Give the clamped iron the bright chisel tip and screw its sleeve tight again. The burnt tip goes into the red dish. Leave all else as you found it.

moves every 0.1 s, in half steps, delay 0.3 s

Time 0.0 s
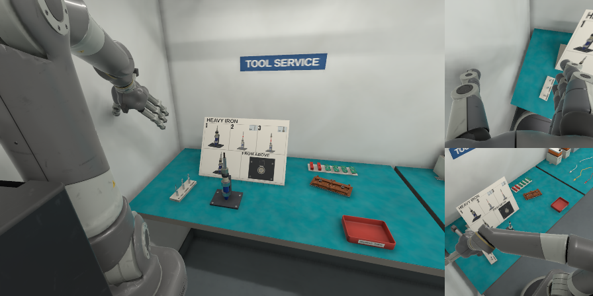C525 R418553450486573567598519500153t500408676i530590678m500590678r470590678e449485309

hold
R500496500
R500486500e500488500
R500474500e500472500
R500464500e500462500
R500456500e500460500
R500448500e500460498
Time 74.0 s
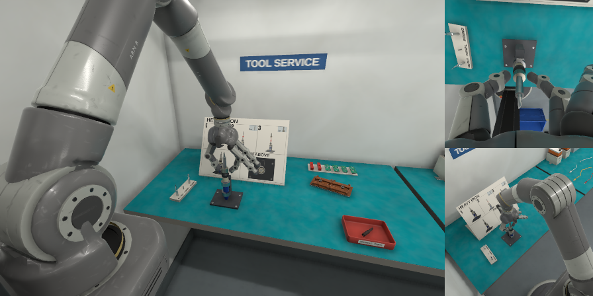C525 R497603432501600500598500482033t500471675i530625657m500527678r470625657e466467366

R498500500500394500500i500503497
R500500498500394500500
R500500500500394500500e538506484
R500502500500394500500
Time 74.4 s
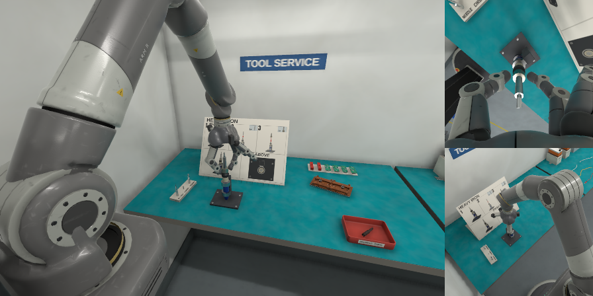C525 R497603432500600500579500561033t500471675i530623659m500527678r470624657e473467363

R502502498500394500500
R500500500500394500500
R500500500500394500500
R500500500498394500500
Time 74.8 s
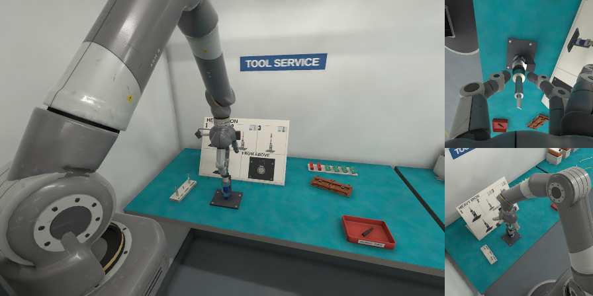C525 R497603432500600500499500600033t500471675i530623659m500527678r470624657e482469359

R500500500498394500500
R500500500500394500500
R500502498500394500500
R500502500500394500500
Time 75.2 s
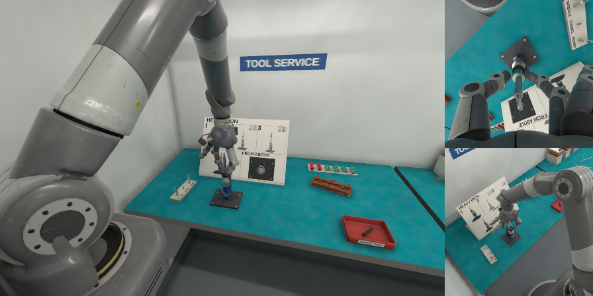C525 R497603432500600500433500574033t500471675i530623659m500527678r470624657e487470357

R500500502500396500500e534518487
R500500500500400500500
R502500500500400500500
R500500500500400500500
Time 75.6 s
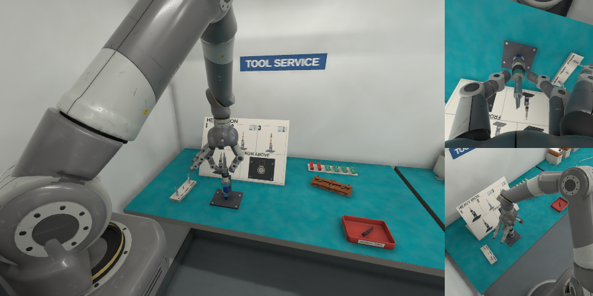C525 R497603432500600500400500501033t500471675i530623659m500527678r470624657e493472354

R498502500500398500500e542528485
R500502500500422500500t500504501i500502498m500494500e549534482
R502500500500462500500
hold
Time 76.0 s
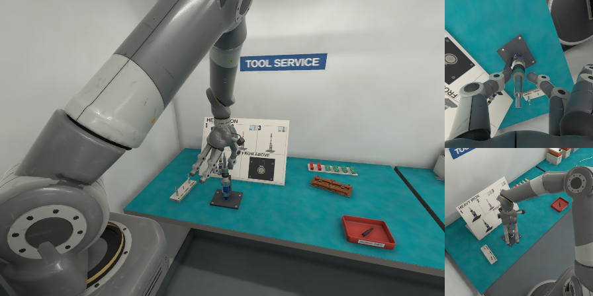C525 R497603432500600500429500430033t500471675i530623659m500527678r470624657e500476352

Rt500505500m500495500
R500500500500500500500t500502499m500498499
Rt500508497i500501499m500489496r500497502
Rt500514495i500498502m500479491r500493506
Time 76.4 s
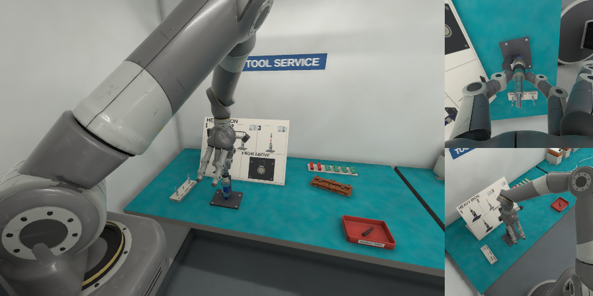C525 R496603432500600500450500413024t500475676i530622660m500522678r470624657e506480349

R500500498500524500500t500519492i500494505m500470486r500493506
R502500498500564500500i500492506r500492506e473482510
R502498498500590500500t500521491i500491506m500469485r500492506
R500498500500600500500i500493505r500492506
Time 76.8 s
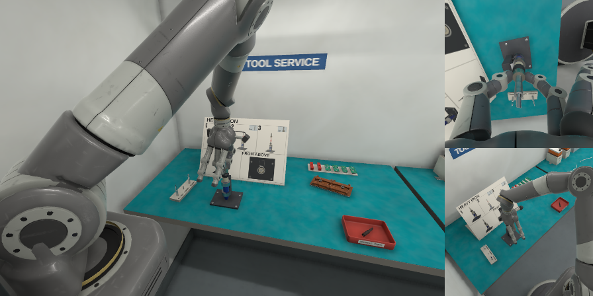C525 R497604432500600500444500417018t500477675i530619662m500519677r470619662e505480350

R500498498500602500500t500520492i500492505r500492505
R500498498500602500500i500492505r500492505
R500498498500604500500r500492505
R498498498500606500500i500494503r500492505
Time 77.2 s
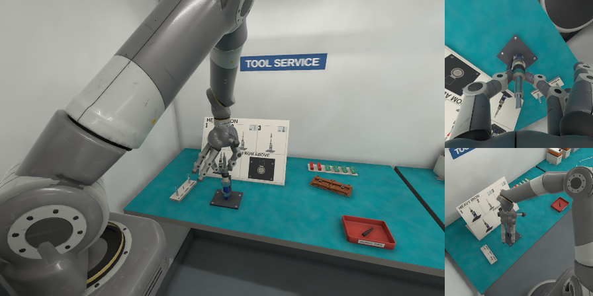C525 R497604432500600500403500475018t500478675i530609669m500519677r470610668e499476352

R498498498498608500500
R498498498498608500500i500496502
R498498498500608500500i500496502
R497498497500608500500
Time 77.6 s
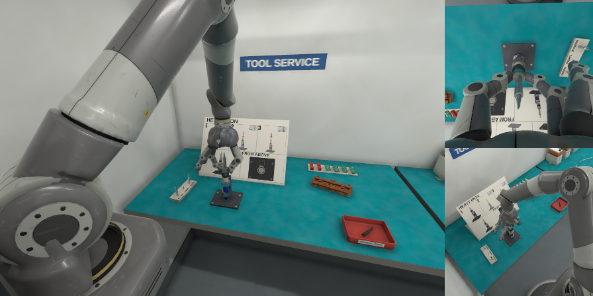C525 R497604432500600500410500544018t500478675i530602673m500518677r470602674e494473354

R497498497500608500500
R496498499500608500500i500497501r500499500e473490510
R496498499500608500500
R496498499500608500500
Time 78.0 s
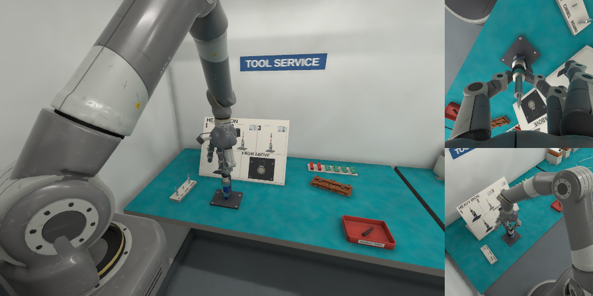C525 R497604432500600500471500596018t500478675i530598675m500518677r470599675e487470358

R496498501500608500500i500499500r500498501
R496498501500608500500
R496498501500608500500
R495498503500608500500
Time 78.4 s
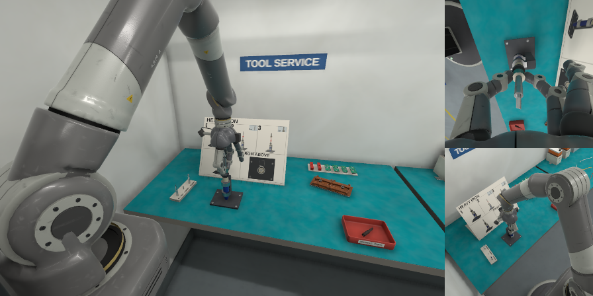C525 R497604432500600500551500586018t500478675i530595676m500519677r470598675e480469360

R497498503500608500500
R497498503500608500500e471498512
R497498503500608498500
R497498503500608498500
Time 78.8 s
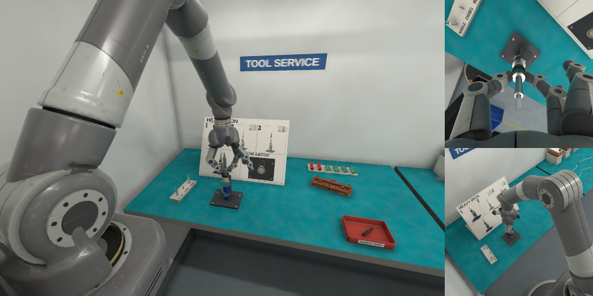C525 R497604431500600499598500520017t500478675i530594676m500519677r470596676e473468364

R499498504502608500500
R499498504502608500500
R499498504500608500500
R502498502500608500500e468504515
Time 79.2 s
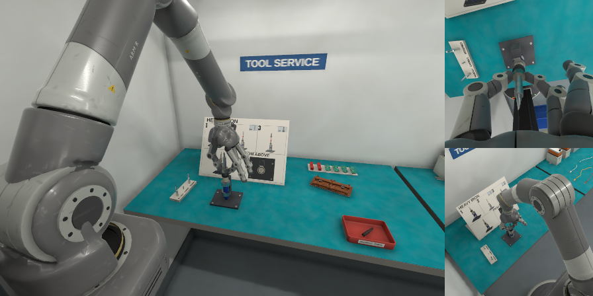C525 R497604431500600500574500433017t500478675i530594676m500519677r470596676e464468367

R502498502500608498500
R502498502500608498500
R502498502500608500500e466508515
R502498500500608500500
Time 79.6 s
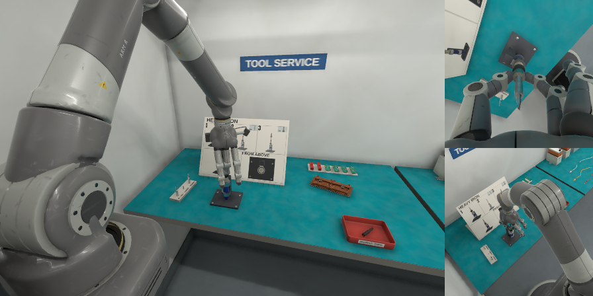C525 R497604432499600500511500401017t500478675i530594676m500519677r470596676e458468370

R502498500500596500500t500514495m500478491r500499500
R502498500500558498500t500504499m500493498r500499500
R502498498500520498500t500499500m500501500r500501500
R502498498500504500500t500498500m500502500r500501500
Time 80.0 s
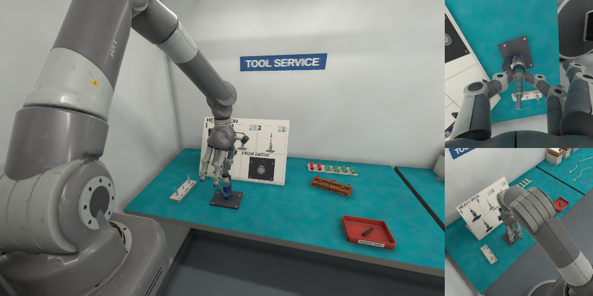C525 R497604432499600500435500424017t500478675i530594676m500519677r470596676e450470374

Rt500497500m500502500
Rt500495500i500502499m500504500r500501499
Ri500515492m500505500r500514492
R500500500500498500500i500520489r500517490
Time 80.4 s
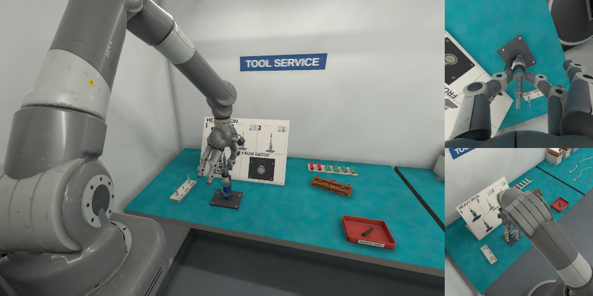C525 R497604432500600500422500437023t500476676i530594676m500522678r470597676e447471375

R500500500500466500500t500498500i500517490r500518489
R498500500500422500500i500514490r500514490
R500500500500398500500i500512491r500511491
R500500500500394500500r500508493
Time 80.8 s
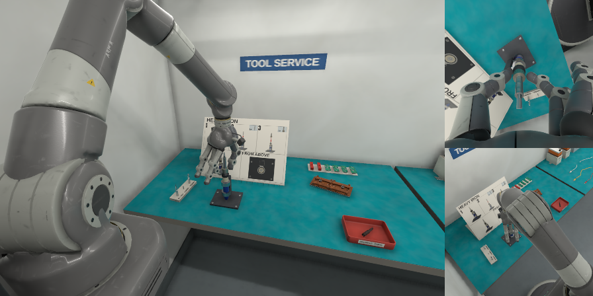C525 R497604432500600500425500434031t500472676i530610668m500526678r470610669e447471375

R500500500500394500500i500505496
R500500500500392500500
R500500500500392500500i500501499
R500498500500394502500
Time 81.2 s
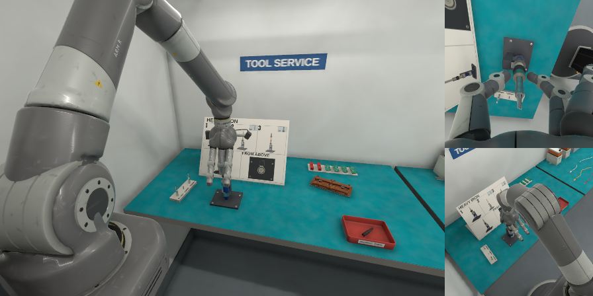C525 R497604432500600500492500400033t500471676i530624658m500527678r470623659e453469372

R500498500500394502500
R500500500500394500500
R500500498500394500500
R500500500500394502500e541500483
